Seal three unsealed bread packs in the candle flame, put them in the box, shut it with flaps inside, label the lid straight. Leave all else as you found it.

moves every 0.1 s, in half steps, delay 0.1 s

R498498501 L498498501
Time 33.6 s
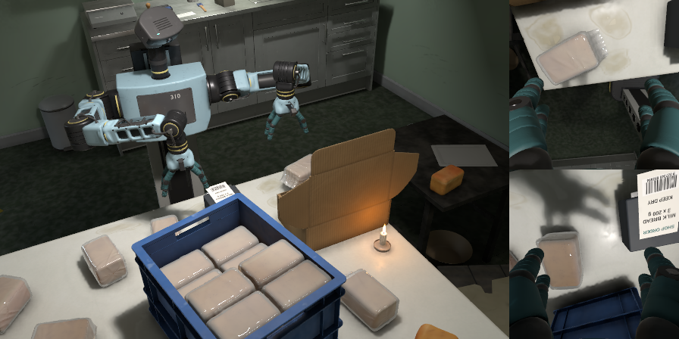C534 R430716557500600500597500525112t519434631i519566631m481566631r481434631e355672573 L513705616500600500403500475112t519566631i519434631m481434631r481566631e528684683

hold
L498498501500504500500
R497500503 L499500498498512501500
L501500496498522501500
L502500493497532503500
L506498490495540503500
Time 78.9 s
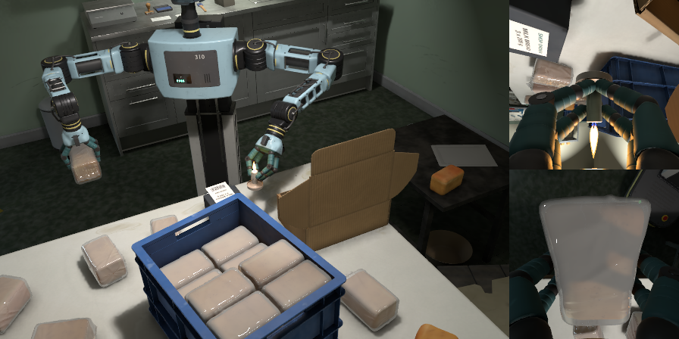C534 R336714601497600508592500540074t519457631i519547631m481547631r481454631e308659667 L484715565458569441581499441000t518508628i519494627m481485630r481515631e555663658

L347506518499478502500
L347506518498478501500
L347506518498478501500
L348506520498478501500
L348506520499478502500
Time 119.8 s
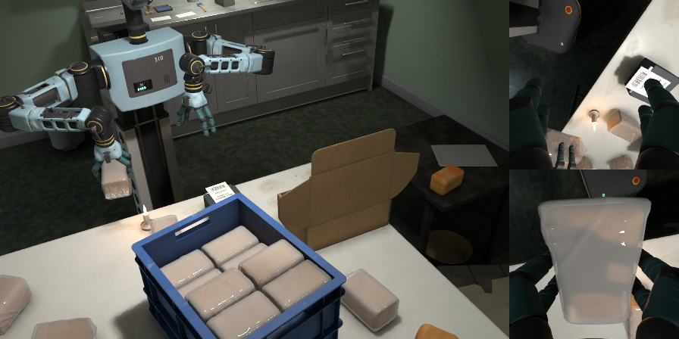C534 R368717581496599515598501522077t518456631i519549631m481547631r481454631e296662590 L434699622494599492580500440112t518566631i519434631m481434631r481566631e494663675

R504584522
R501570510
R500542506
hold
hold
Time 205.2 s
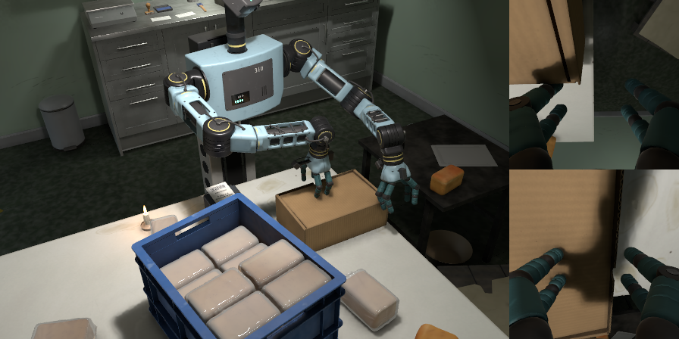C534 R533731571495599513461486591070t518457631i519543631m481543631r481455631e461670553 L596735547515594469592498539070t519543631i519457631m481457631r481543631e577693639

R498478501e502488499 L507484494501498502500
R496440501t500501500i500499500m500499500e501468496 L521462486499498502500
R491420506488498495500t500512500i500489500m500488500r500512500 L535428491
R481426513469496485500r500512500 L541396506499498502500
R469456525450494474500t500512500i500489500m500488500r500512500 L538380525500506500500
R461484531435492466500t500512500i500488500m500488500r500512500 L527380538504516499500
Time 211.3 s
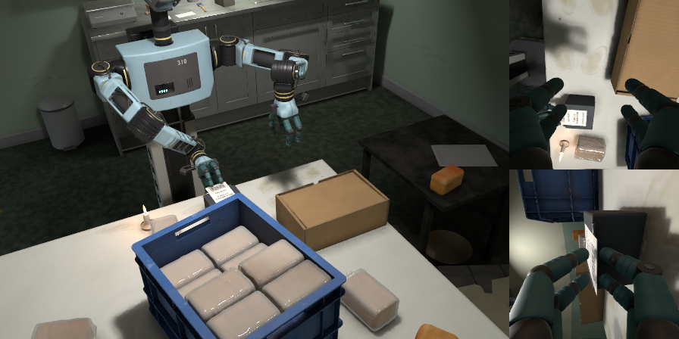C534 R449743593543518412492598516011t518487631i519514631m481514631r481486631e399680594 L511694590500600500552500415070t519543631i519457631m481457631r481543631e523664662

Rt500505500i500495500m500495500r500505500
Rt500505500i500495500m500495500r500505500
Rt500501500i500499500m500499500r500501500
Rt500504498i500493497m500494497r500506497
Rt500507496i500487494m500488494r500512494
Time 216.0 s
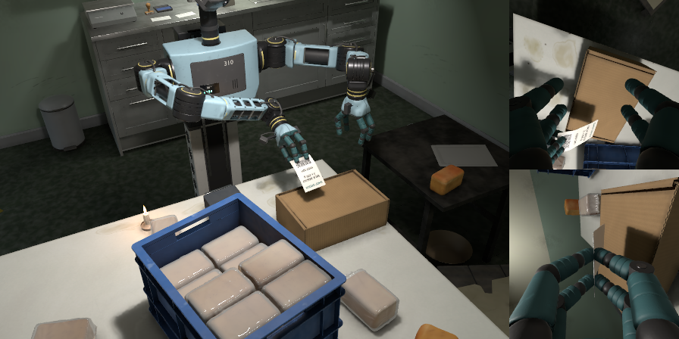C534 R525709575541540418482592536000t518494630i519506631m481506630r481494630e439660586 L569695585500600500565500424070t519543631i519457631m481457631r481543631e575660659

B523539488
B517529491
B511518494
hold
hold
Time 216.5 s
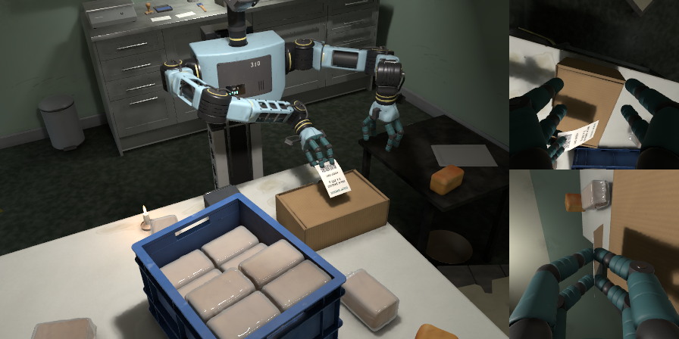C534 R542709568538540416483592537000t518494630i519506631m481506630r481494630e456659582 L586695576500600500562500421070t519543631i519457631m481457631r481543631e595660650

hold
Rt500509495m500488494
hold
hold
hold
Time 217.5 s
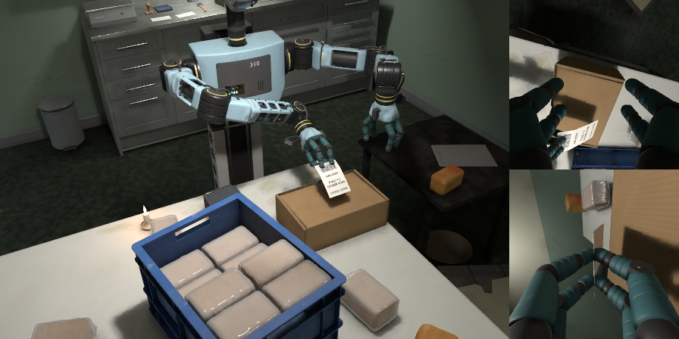C534 R541710567537540416484592536000t518494630i519506630m481506630r481494630e456660582 L585695575501600499562499421070t519543631i519457631m481457631r481543631e595660649

R494568502504502501500 L461544409484504488500
R493552506507500502500 L459544408482504488500
R492540510509500504500 L459546409482504486500
R492534510512500505500 L456546412480504487500
R494532510516500506500 L451546418482504486500
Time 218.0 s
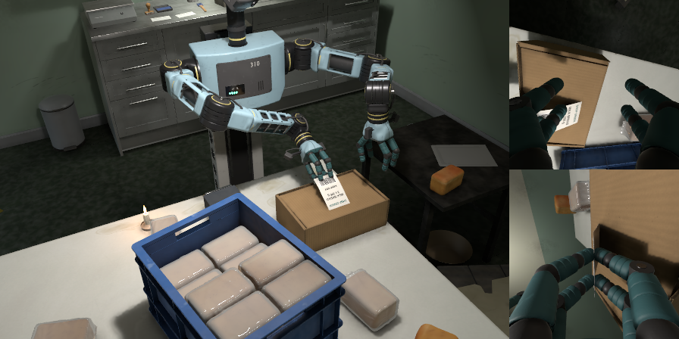C534 R541722568536543417483590539000t518494630i519506630m481506630r481494630e458667583 L579703558507599490559488420070t519543631i519457631m481457631r481543631e589663638

R496530507519500509500 L444546430485504490500
R495528505521500509500 L439546442
R497520505517500508500 L430544455
R497512503 L427544466
R499504502504500501500 L427548474
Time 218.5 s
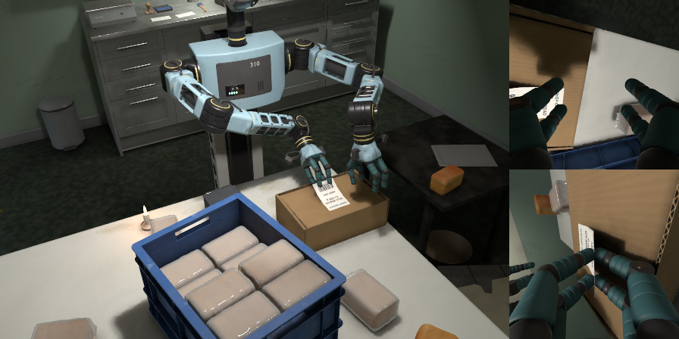C534 R540729569533554423478584550000t518494630i519506630m481506630r481494630e457669583 L569713544513598482556478420070t519543631i519457631m481457631r481543631e581666628

L435552482
L452560492e477518483
L469566500e486522493
L485562506
L491552506
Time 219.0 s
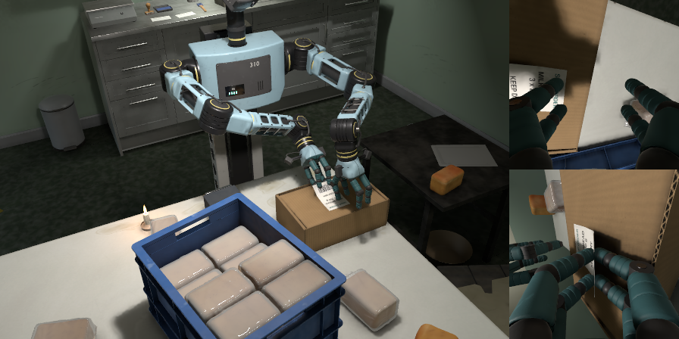C534 R540729569533556424478583551000t518494630i519506630m481506630r481494630e457669583 L558724540514597482556477421070t519543631i519457631m481457631r481543631e575670623

L495534505
R496498501
L494510510
L493508514i500499500
L491508521m500498500
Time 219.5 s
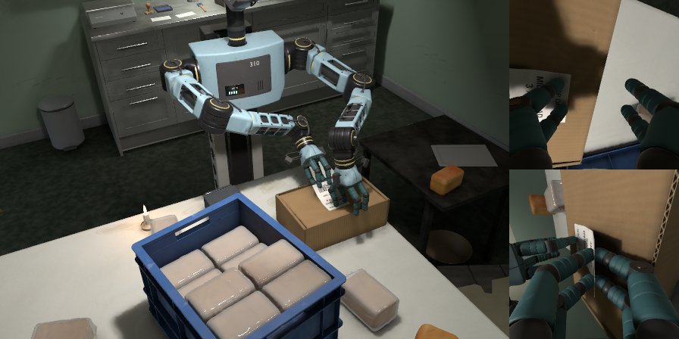C534 R540729569533556424478583551000t518494630i519506630m481506630r481494630e457669583 L557730541513597482556478421069t519543631i519458631m481459631r481543631e574673623

R498498501 L490508525i500496500m500496500
L489506528m500494500
L488506526i500494500m500493500
L493506519i500493500m500492500
Li500492500m500492500
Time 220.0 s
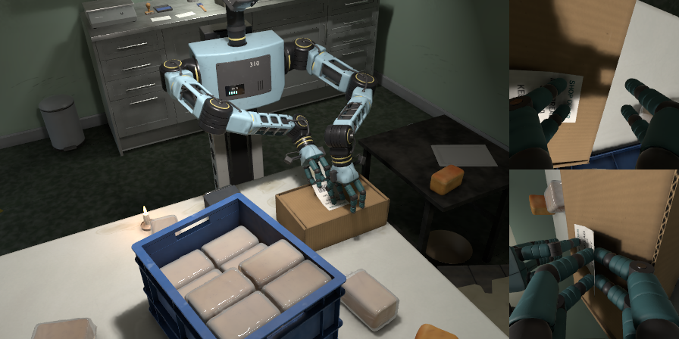C534 R540729569533556424478583551000t518494630i519506630m481506630r481494630e457669583 L555730545513597481556477421066t519543631i519461631m481461631r481543631e577673626

L498506507i500492500m500491500
Li500492500
Li500492500m500491500
Li500492500
hold
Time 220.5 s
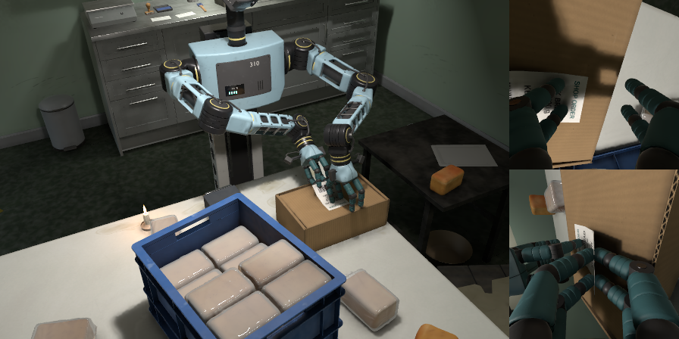C534 R540729569533556424478583551000t518494630i519506630m481506630r481494630e457669583 L555730546513597482557478421068t519543631i519459631m481459631r481543631e578674626

Li500492500m500491500
R499500498 Li500492500
hold
Li500492500
Lm500493500
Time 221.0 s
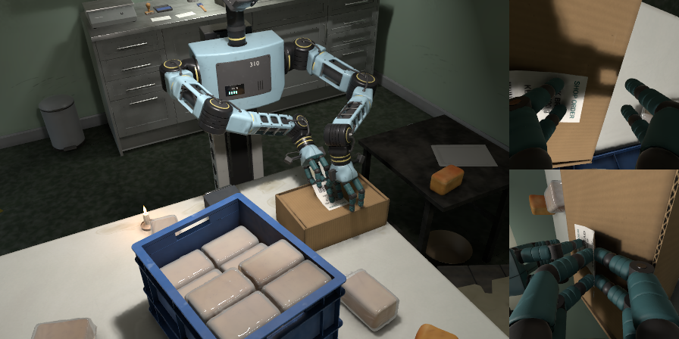C534 R540729569533556424478583551000t518494630i519506630m481506630r481494630e457669583 L555730546513597482557478421069t519543631i519458631m481457631r481543631e578674626

hold
Li500492499
hold
Li500492499
Lm500494500
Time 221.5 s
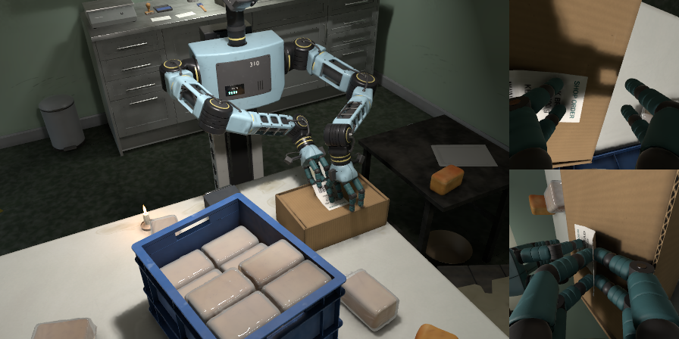C534 R540729569533556424478583551000t518494630i519506630m481506630r481494630e457669583 L555730546513597482556478421070t519543631i519457631m481456631r481543631e578674626

Rt500505498i500493497m500494497r500507497
R499496498t500501500i500499500m500499500r500501500 Li500493500m500495500
R499494498t500498500i500502500m500502500r500498500
R499492498t500496500i500504500m500504500r500496500 Li500494500
R499492498t500489500i500512500m500511500r500489500
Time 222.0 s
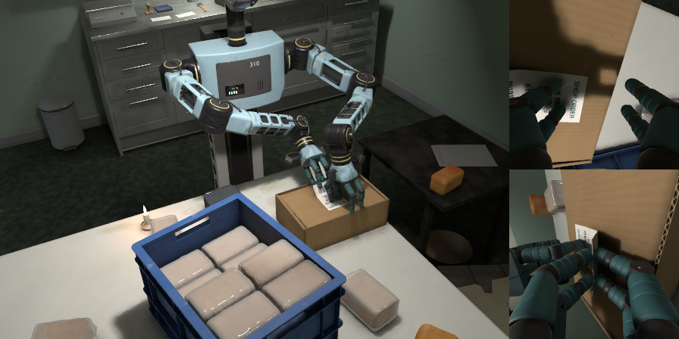C534 R540729569533556424478583551000t518494630i519507631m481507631r481493631e457669583 L555730546513598482556478420071t519543631i519456631m481456631r481543631e578674626

Rt500484501i500519500m500517500r500484500 Li500495500m500496501
R499492498i500519499m500513500
Ri500515498r500492500 Li500496500m500497500
R499492498i500510498 Lm500497500
R500492500i500505499m500501500 Li500497500
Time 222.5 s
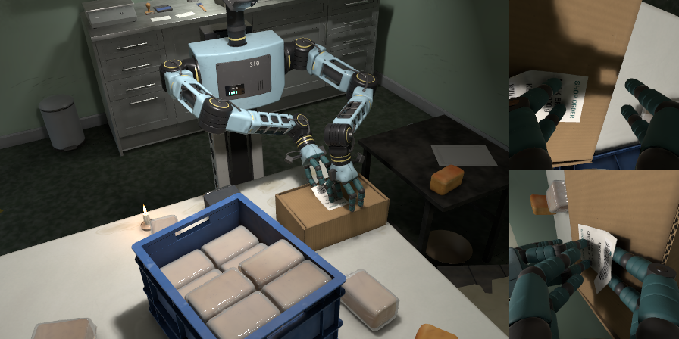C534 R540728568533556424478583551035t518477631i519527631m481523631r481477631e457669583 L555730546512598482556478420072t519543631i519455631m481456631r481543631e578674627

Ri500502500 Li500498500
R499492502i500496501 Lm500498500
Ri500493501m500499500 Li500499500
R496494507 Lm500498500
R493496512
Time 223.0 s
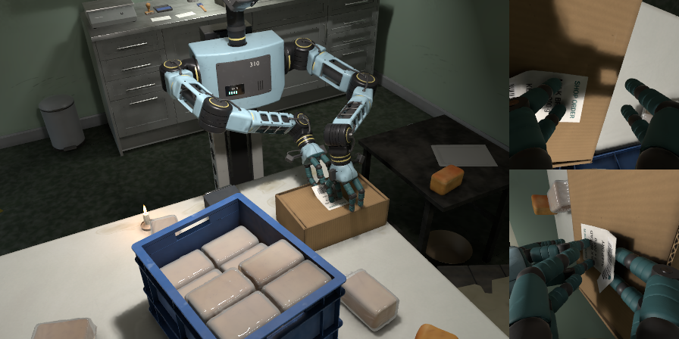C534 R541727568533556424478583551036t518476631i519529630m481525631r481476631e457668583 L555730546512598482556478420072t519543631i519455631m481456631r481543631e578674626

R492498517i500496501 Li500500501m500499500
R491498519i500496500
R491496519 Li500501501
R491496519i500496499 Li500502501
R490498517 Lm500501501
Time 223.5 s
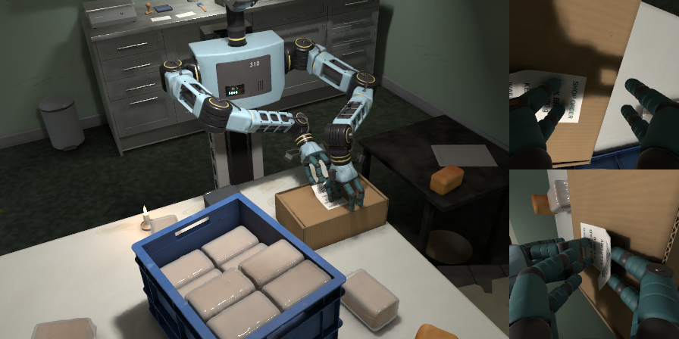C534 R540727569533556424478583551034t518476631i519526632m481524631r481476631e457668583 L554730546512598483556479420073t519543631i519454631m481455631r481543631e578674626

R491498519i500496498 Li500503500m500502501
R491498519i500496498 Li500504500m500503501
R491496519i500495498 Lm500504501
Ri500496498 Li500503500m500505501
Ri500496498 Li500501500m500506501
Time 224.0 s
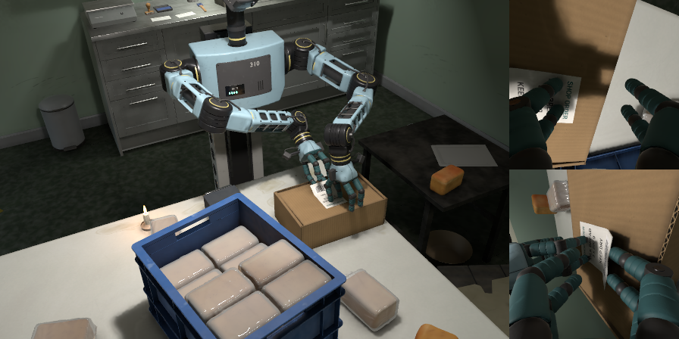C534 R539726572534555424478583551032t518476631i519524632m481524631r481476631e456668582 L554730546512598482556479420070t519543631i519457631m481453631r481543631e578674627

Li500499500m500506501
Li500499500m500507501
Ri500497498
Lm500508501
hold
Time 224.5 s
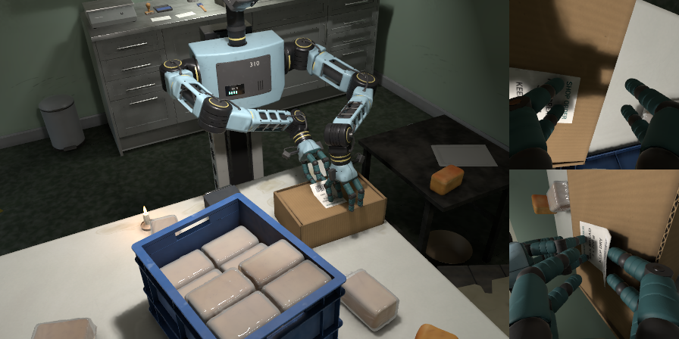C534 R538726573534556424478583551031t518476631i519523631m481524631r481476631e456668582 L554730546512598482556479420069t519543631i519458631m481454631r481543631e578674627

L500510500m500509501
Ri500498499 L502512499
Ri500501500 L501514498i500498500m500510501
R498502501i500502501 L501516498
R498502501 Lm500510501
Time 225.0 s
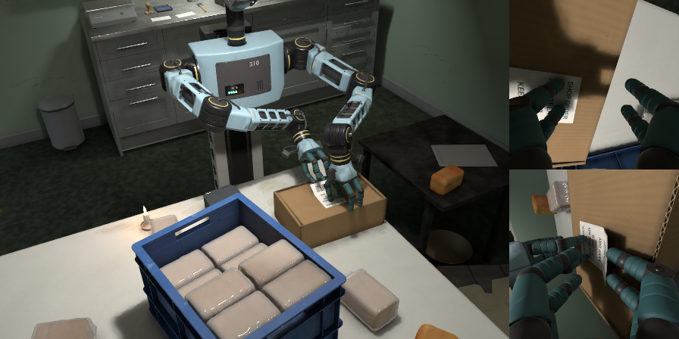C534 R538726574533556424478583551030t518476631i519522630m481524631r481476631e457668583 L554730547512598482556479420069t519543631i519458631m481455631r481543631e578674627

R497502503i500502501 Li500497500
R497502505 Lm500510501
R495502505 Li500496500
R496502507 Lm500510501
R496500507 Lm500511501
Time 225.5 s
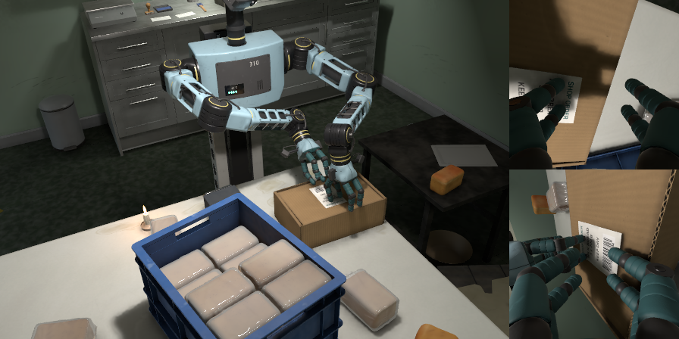C534 R538726575533556424478583551032t518476631i519524631m481524631r481476631e457668583 L554730547511598483556479420068t519543631i519459631m481456631r481543631e577674626

R496500507 Li500495500
R497500505
R497502505 Li500494500m500511502
R497502505 Lm500512502
hold
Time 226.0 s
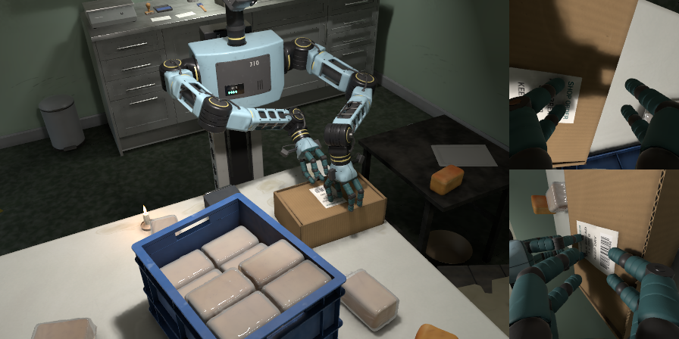C534 R537726576533556424478583551032t518476631i519524631m481524631r481476631e457668583 L554730547511598483556480420069t519543631i519458631m481456631r481543631e577674626

Li500495500
Lm500512501
Li500497500
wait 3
Li500498500m500513501
R499502496
hold
hold
Li500499500
R499500498 Lm500513500
hold
hold
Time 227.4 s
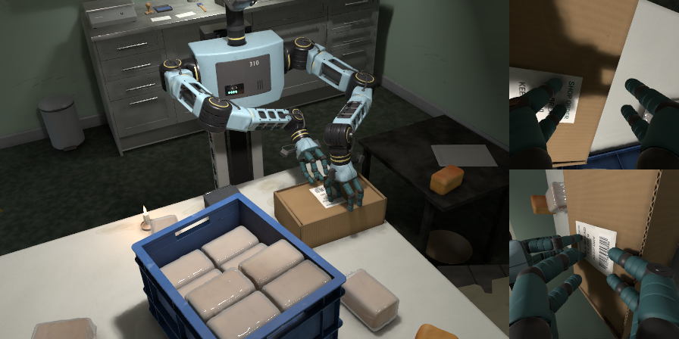C534 R537727576533556424478583551032t518476631i519524631m481524631r481476631e457669583 L554730547511598483556480420071t519543631i519456631m481457631r481543631e577674626

R487478530 L492510508497502495500
R473458563t500494500i500506500m500506500r500494500 L481504522495506497500i500501501m500504501
R457444580504496501500t500493500i500507500m500507500r500493500e499470496 L476504535495506497500m500500501
R443446573509494504500e482472486 L475502544m500496501
R426458549519488509500e445468465 L477504547i500494501m500492500
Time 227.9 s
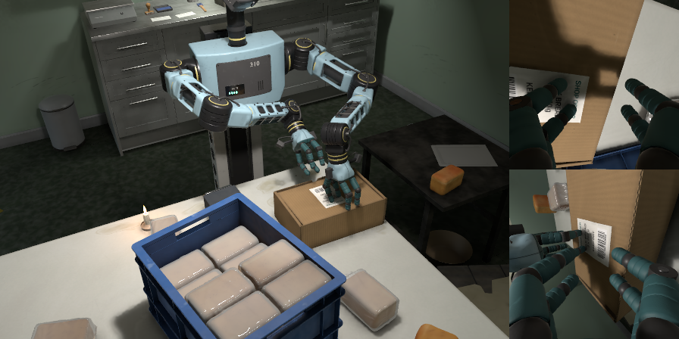C534 R533721584534557425477582552042t518471631i519529631m481529631r481471631e457667582 L552730549512598482554478419065t519543631i519462631m481469632r481543631e579674628

R411472524530484513500r500498500 L479504547i500492501m500491500
R401480502537480515500 L481504544m500490500
R396486491541478516500 L483506544i500492500m500491499
R395488487543476515500 L481506544i500492500m500491499
R396490489543476515500 L483506546m500492499
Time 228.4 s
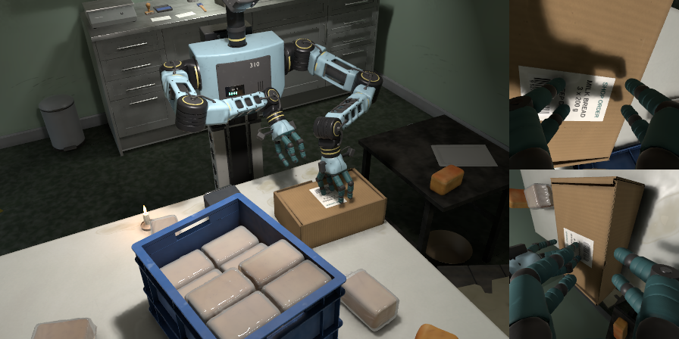C534 R518716588536572440466570563045t518469631i519531631m481531631r481469631e440661574 L549730557512597481554477419068t519543631i519459632m481461632r481543631e583675632

R396490489543476515500 L481506546i500492500
R396490489543476515500 L481506544m500495500e510498514
R396490489543476515500 L470506529i500492499m500497500
R396490489543476515500 L463506508m500498500
R395492487543476515500 L473504484m500499500
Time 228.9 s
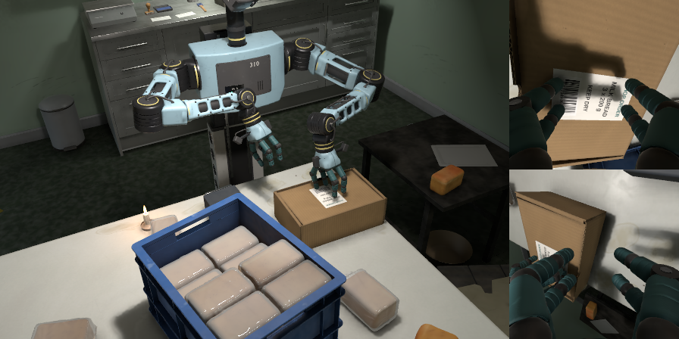C534 R496715586535590473446543573045t518469631i519531631m481531631r481469631e409658571 L544730565512597481554477419071t519543631i519456631m481455631r481543631e585675635

R397492486543476515500 L489502466i500498500
R397492486545476515500 L507502455i500503501m500499501
R399492486545476515500 L514502451i500505501m500502501
R399494486545476515500 L520502449i500509501
R406494488543476513500 L522502451i500511500m500504501
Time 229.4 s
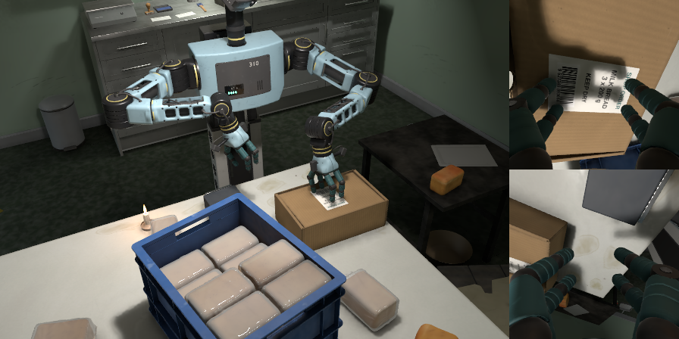C534 R475714584527596505432515571045t518469631i519531631m481531631r481469631e386658579 L542730559512598482554479418078t519543631i519449631m481453631r481543631e581675631

R430494492532482510500 L522500451i500512500m500505501
L522500451i500512500
L522500451i500503500m500505501
L523500453i500498500m500506501
L521500453
